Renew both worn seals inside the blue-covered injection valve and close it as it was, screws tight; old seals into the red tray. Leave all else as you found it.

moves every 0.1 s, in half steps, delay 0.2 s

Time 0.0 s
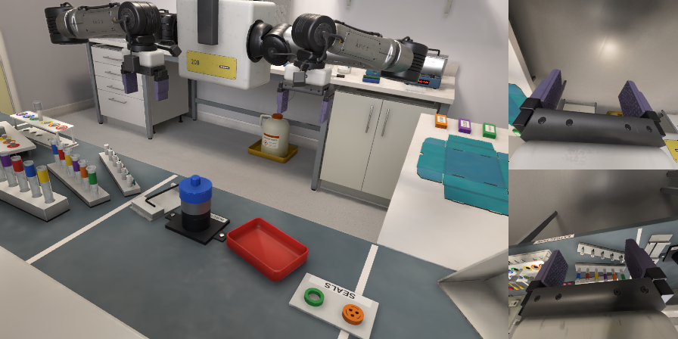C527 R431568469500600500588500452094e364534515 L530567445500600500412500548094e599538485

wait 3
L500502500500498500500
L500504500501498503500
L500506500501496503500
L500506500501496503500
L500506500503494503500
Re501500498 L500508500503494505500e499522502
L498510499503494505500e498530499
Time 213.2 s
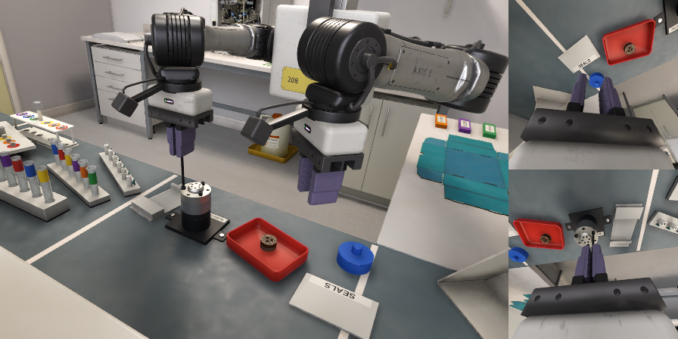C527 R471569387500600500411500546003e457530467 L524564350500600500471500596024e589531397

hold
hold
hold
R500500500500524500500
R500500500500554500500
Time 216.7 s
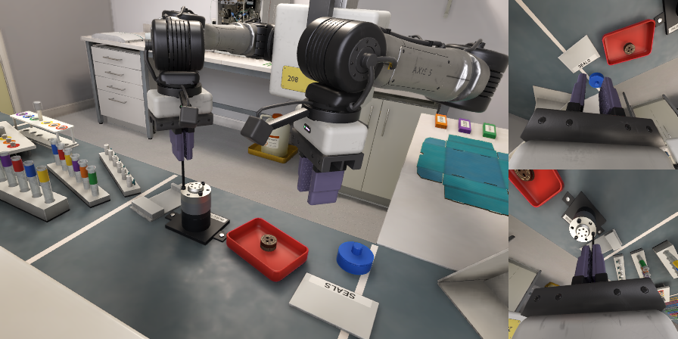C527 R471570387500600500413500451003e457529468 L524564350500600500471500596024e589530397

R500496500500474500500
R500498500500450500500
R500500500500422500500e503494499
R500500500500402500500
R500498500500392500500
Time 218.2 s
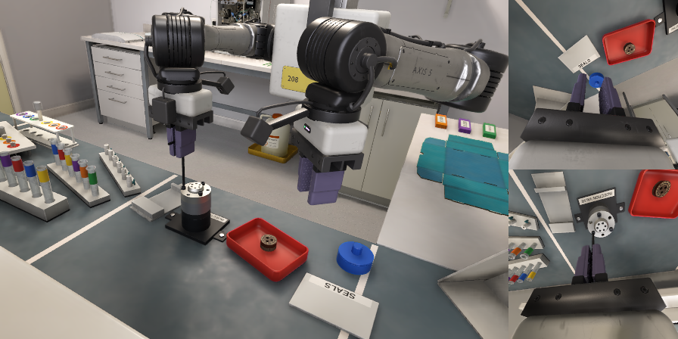C527 R471569387500600500591500458003e457529467 L524564350500600500471500596024e589530397

R500500500500390500500e502494501
R500498500500390500500
R500498500499390502500
R500500500500390500500
R500500500500390500500
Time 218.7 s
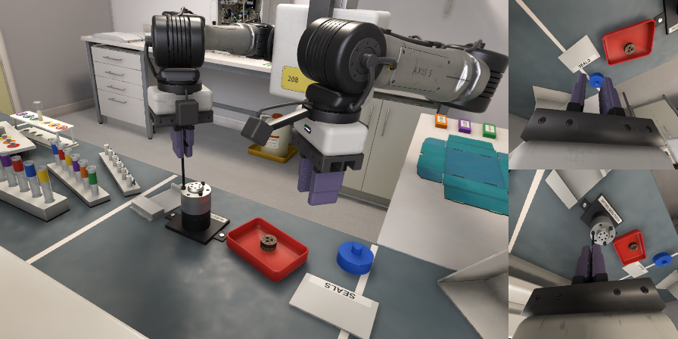C527 R471569387500600500585500553003e457529467 L524565350500600500471500596024e589531397

R500500500500390500500e500498500
R500500500500390500500
R498500499500390500500
R500500500500388500500
R500500500498388499500e498498499
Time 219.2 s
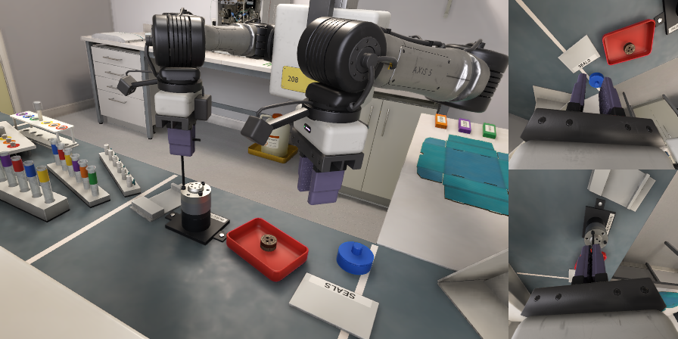C527 R471569387500600500501500600003e457530467 L524564350500600500471500596024e589530397

R500500500498392499500
R500500500500410500500
R500500500500432500500
R501502498500462500500
R500502500
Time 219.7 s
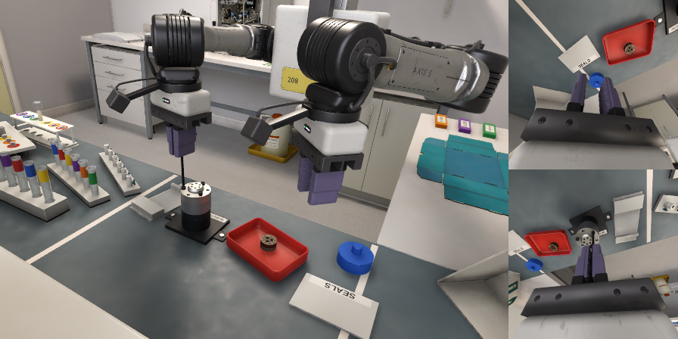C527 R470569387500600500420500559003e456530468 L523564350500600500471500596024e589531397

R500506500500498500500
R500510500
hold
hold
hold
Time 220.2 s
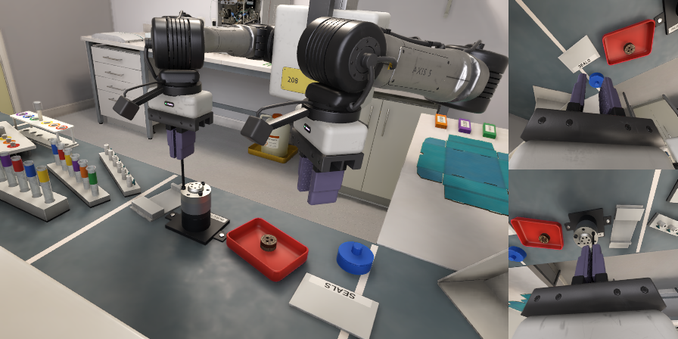C527 R471570387500600500411500545003e456531467 L523564350500600500471500596024e589531397

R500500500500524500500
R500500500500550500500e501492498
R500500500500576500500
R500500500500594500500
R500500500500604500500
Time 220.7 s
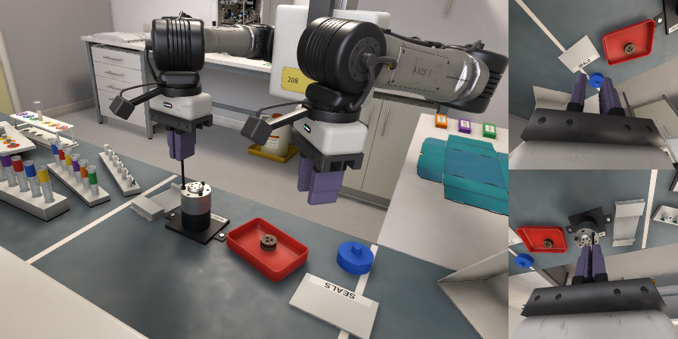C527 R471570387500600500420500560003e456531467 L523564350500600500471500596024e589531397

R500500500500606500500
R500500500500606500500e500496500
R500502500500606500500
R500502500500608500500
R500504500500608500500e499500502
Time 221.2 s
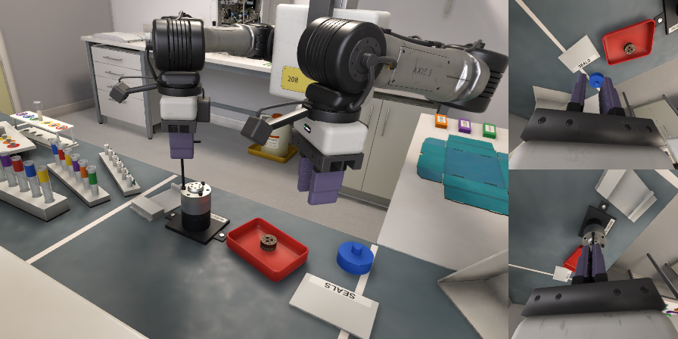C527 R471570387500600500498500600003e456531467 L524564350500600500471500596024e589531397

R500504500500606500500
R500504500500606500500
R500504500500606500500e499500502
R500504500500608500500
R500504500500608500500
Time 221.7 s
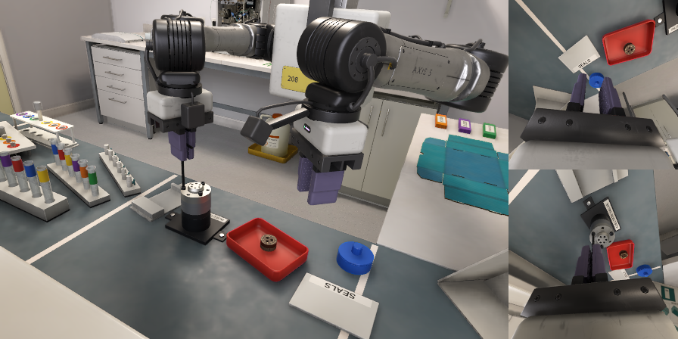C527 R471570387500600500581500559003e456531467 L523564350500600500471500596024e589530397

R500504500500608500500e499500504
R500504500500606500500
R500504500500606500500
R500504500500606500500e499498504
R500504500498606499500
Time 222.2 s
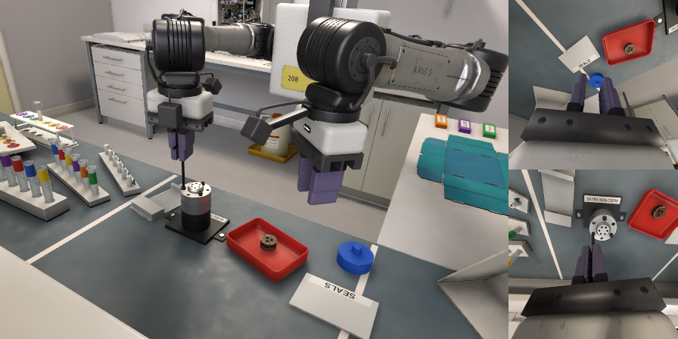C527 R471570387500600500594500466003e457530467 L523564350500600500471500596024e589530397

R500504500498608499500
R500504500500606500500e499498502
R500504500500590500500
R500504500500568500500
R500504500500538500500
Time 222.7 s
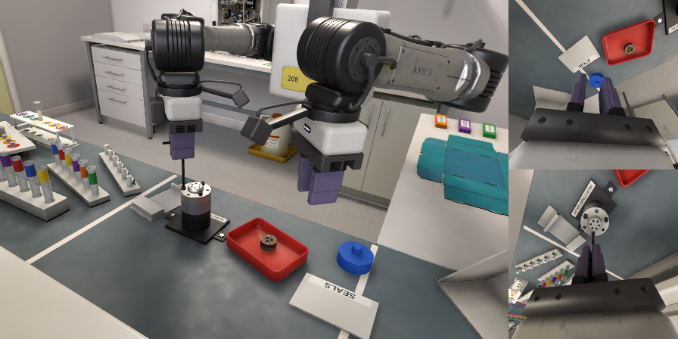C527 R470570387500600500527500404003e457530467 L523564350500600500471500596024e589530397

hold
hold
R500502500499488502500
R500498500499474502500
R500494500498478499500
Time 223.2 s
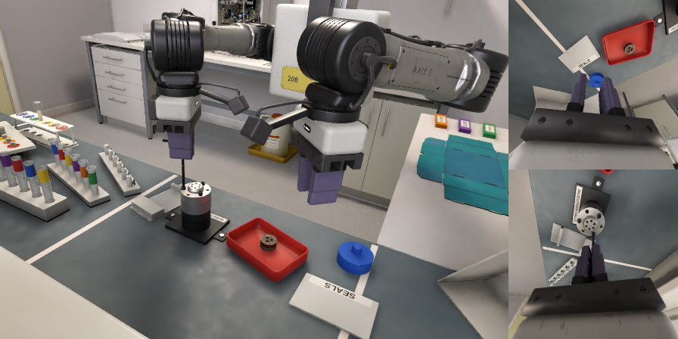C527 R470570387500600501497501400004e457530467 L523564350500600500471500596024e589530397

R500488500
R500482500500498500500
R500480500500496500500
R501488498500478500500
R500496500500454500500
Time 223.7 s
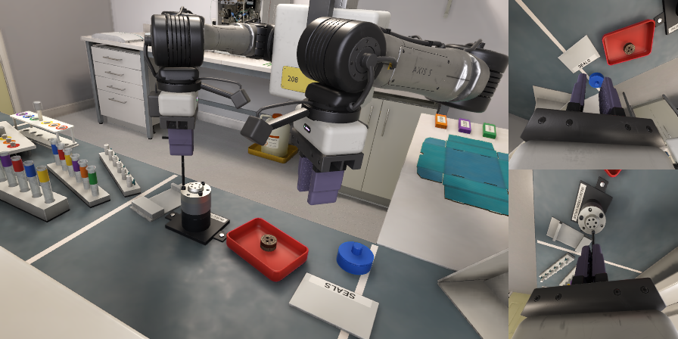C527 R470568387500600500509500400003e457529468 L523564350500600500471500596024e589530397

R500500500500426500500e503494499
R500500500500408500500
R500498500500400500500
R500500500500396500500
R500500500499396502500
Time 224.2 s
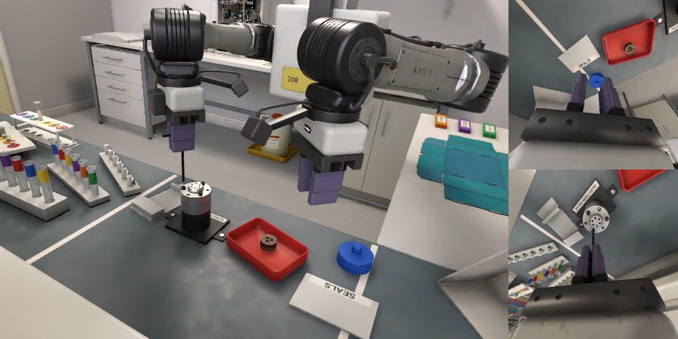C527 R470567387500600500555500416003e457527467 L524565350500600500471500596024e589531397

R500500500499398502500e500498500
R500500500500398500500
R500500500500396500500
R500500500500396500500
R500500500500396500500e499498502
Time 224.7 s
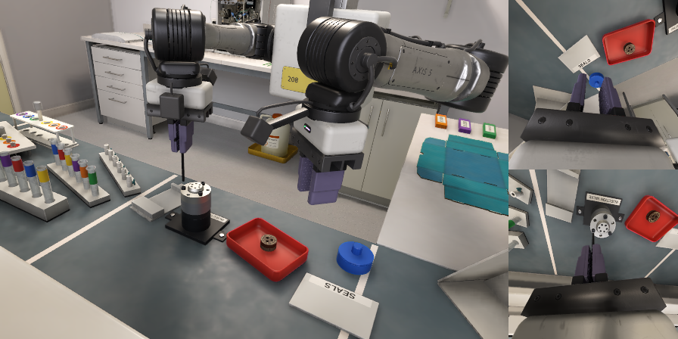C527 R470566387500600500600500495003e457528467 L524564350500600500471500596024e589531397

R500500500500398500500
R500500500500398500500
R500502500500398500500
R500500500500396500500e499500502
R500500500499396502500
